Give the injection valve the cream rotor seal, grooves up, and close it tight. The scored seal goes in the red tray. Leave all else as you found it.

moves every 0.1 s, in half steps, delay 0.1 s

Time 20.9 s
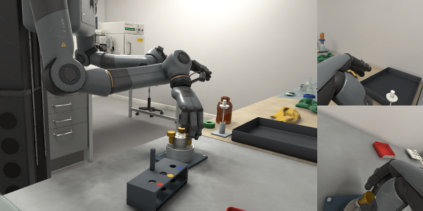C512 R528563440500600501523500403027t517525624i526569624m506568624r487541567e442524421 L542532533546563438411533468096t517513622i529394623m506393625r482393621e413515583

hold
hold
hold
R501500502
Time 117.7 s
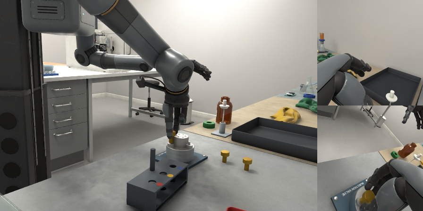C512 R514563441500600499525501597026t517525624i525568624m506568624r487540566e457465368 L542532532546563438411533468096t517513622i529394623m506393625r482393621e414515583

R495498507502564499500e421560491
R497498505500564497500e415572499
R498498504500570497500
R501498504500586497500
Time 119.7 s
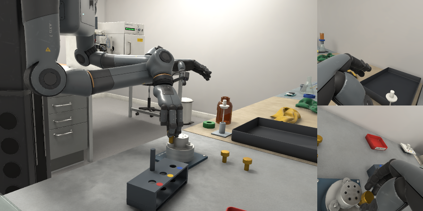C512 R514563442500600500523500403026t517525624i525568624m506568624r487540567e428526427 L542532532546563438411533468096t517513622i529394623m506393625r482393621e413515583

hold
hold
Rt500501500
R500500500500498500500t500505500i500496500m500496500
hold
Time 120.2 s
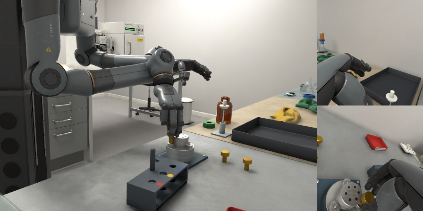C512 R514563442500600500523500403026t517526624i525568624m506568624r487540567e428526427 L542532532546563438411533468096t517513622i529394623m506393625r482393621e414515583

R500500500500490500500i500496500m500496501
R500500500500456500500t501510497i500497499m500497499
R500500500500418500500t503529488i499488496m500488494r500500497e466480405
R497500500500398500500t506543477i498480492m500479489
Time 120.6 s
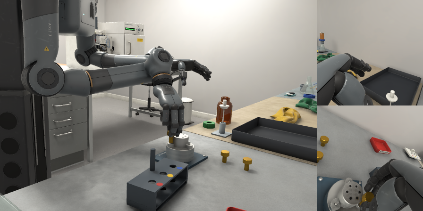C512 R514563442500600500538500407019t517529624i525564624m506565625r487540567e426525422 L542532533546563438411533468096t517513622i529394623m506393625r482393621e414515583

R497498497502392499500t505539480i499483493m500481490r500500497
R499498496502390499500i499482493m500480491r500500497e478432368
R500498497500390500500t504535483i499484494m500481491r500500497
R502498496500390500500t503531486i499486495m500484493r500500497
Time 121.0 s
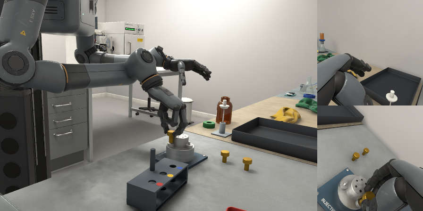C512 R514563442500600500593500462014t518533623i525562623m506565624r487540563e419515396 L542532532546563438411533468096t517513622i529394623m506393625r482393621e413515583

R502500496502388499500t502525490i499489497m500487495r500500497e544386388
R502500499503388500500t501520493i499492498m500490496
R502500499501392502500t500516495i500494498m500492497r500501497
R503500497501410502500t500512497i500496499m500493498
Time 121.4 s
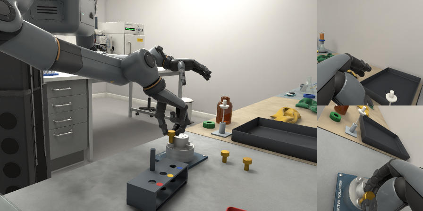C512 R513563442501600499590500544015t517532623i525562624m506565624r487540559e429491372 L542532532546563438411534468096t517513622i529394623m506393625r482393621e414515583

R504500499501428502500t500510497i500498499m500494498
R503500497500436500500t501513496i500497499m500493497r500501499
R503500495500438500500t501517495i500495499m500492497
R505500496501438502500t502521493i499493498m500490496r500501499
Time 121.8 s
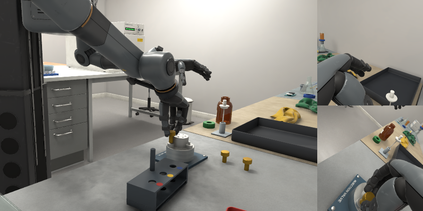C512 R513562442501600499549500587016t517531623i525563624m506565624r487541557e448470366 L542532532546563438411533468096t517513622i529394623m506393625r482393621e413515583

R506500498501438502500t502527489i499489496m500486494
R504500499500434500500t501526490i499488496
R504500499500416500500t501525490i499489496
R506498500501398502500
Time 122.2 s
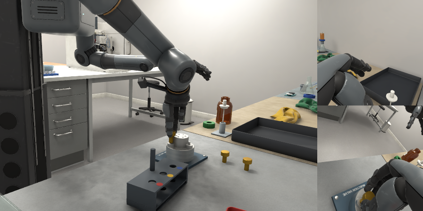C512 R513563442501600500504500600015t518532623i525563624m506565624r486542556e459466369 L542532532546563438411533468096t517513622i529394623m506393625r482393621e413515583

R506498500501390502500t501523491i499490497m500487494
R505500503500388500500t501522492m500487495e568530555
R504498505498388501500t501521492i499491497m500488495
R504498505498388501500
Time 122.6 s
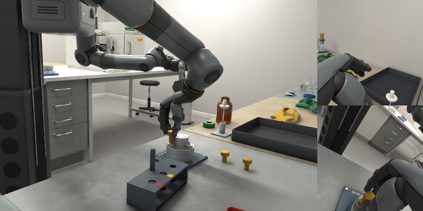C512 R514563441501600501432500573015t517532623i525563624m506565624r486542556e472473378 L542532532546563438411533468096t517513622i529394623m506393625r482393621e414515583

R503500503498388501500t501519493i499492497m500489495e557510559
R501498504500388500500i500493498
R501498504499388498500
R501498504499390498500t501521493i499492498e534496539
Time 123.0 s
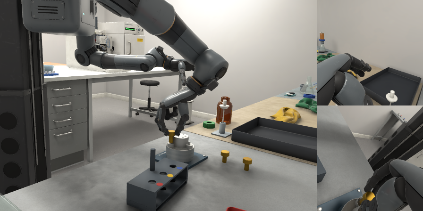C512 R514563442500600502400500498015t517531623i525562624m506565624r486542556e483475390 L542532532546563438411533468096t517513622i529394623m506393625r482393621e413515583

R500498506497390500500t501522492i499491497m500488495
R498498504497396500500
R498498504498434501500
R498498501500476500500
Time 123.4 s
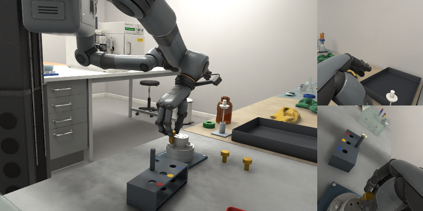C512 R515563442500600501432501427015t517532623i525562624m506565624r486542556e489474396 L542532533546563438411533468096t517513622i529394623m506393625r482393621e413515583

Rt500521492i499492497
hold
Rt500516495i500494499m500491497
Rt500505499i500498500m500497499
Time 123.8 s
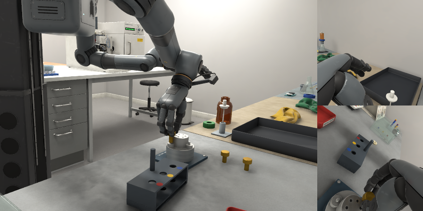C512 R515563442500600502440501420015t517532623i525562624m506565624r486542556e489474396 L542532532546563438411533468096t517513622i529394623m506393625r482393621e413515583

R497498500498508501500t500499500i500501500m500501500
R497500500500546500500t500499500
R497500500500584500500t500499500i500502500m500502500
R499500498500604500500t500499500i500502500m500502500e484506482
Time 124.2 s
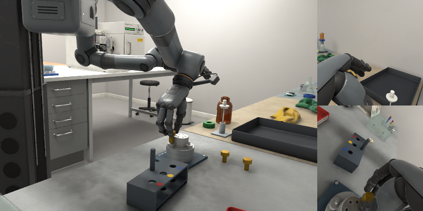C512 R514563442500600501429501430019t517529623i525564624m506566624r486542556e489475396 L542532532546563438411533468096t517513622i529394623m506393625r482393621e414515583

R500500497500608500500t501499500i500502500
R499498498500610500500m500500499
R497498500500610500500t501499500m500499500r500500501
R499500498500610500500t500498500m500500501r500499503e453492448
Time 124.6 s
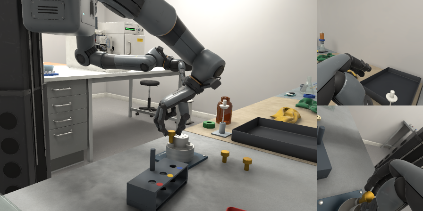C512 R514563442501600501400501503023t517527624i525566624m506568624r486542556e483476390 L542532532546563438411533468096t517513622i529394623m506393625r482393621e413515583

R499500498503610500500i500501500m500501501r500499505
R500498500502608499500r500498506
R498500501500608500500i500502501r500499506e436470444
R498500501502610499500r500499505
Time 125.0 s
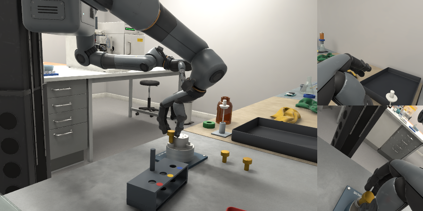C512 R514562442501600500435500576025t517526624i525567624m506568625r487541561e471473378 L542532532546563438411533468096t517513622i529394623m506393625r482393621e414515583

R497500500502606499500t500499500
R497500500502590499500r500500502
R498500501500574497500
R498500504500566497500e456498483
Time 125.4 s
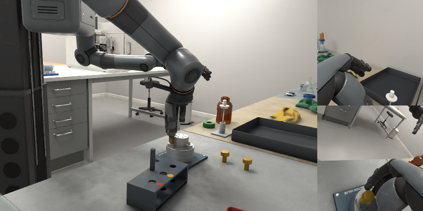C512 R514562442500600500506500600026t517525624i525569625m506568625r487540566e459466369 L542532532546563438411533468096t517513622i529394623m506393625r482393621e414515583

R498498507502564499500e437532485
R498498507502564499500e421560491
R498500504500564497500
R498500504500572497500
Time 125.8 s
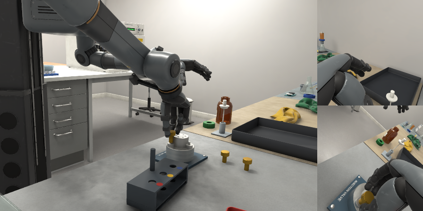C512 R514562442499600500553500585027t517525624i525569625m506568625r487540566e446472366 L542532532546563438411533468096t517513622i529394623m506393625r482393621e414515583

R501500504499590498500
R503498503497604497500
R503496500497612497500
R503498500497612497500
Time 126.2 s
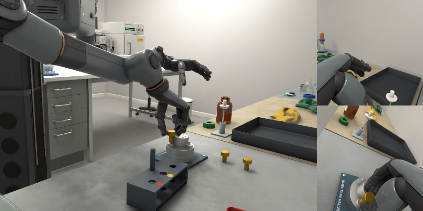C512 R514563442499600501594501535027t517525624i525569625m506568625r487540566e426495374 L542532532546563438411533468096t517513622i529394623m506393625r482393621e414515583

R503498500496612498500e472602624
R503498500497612500500
R504498502497610500500
R503498503497610500500e536554630
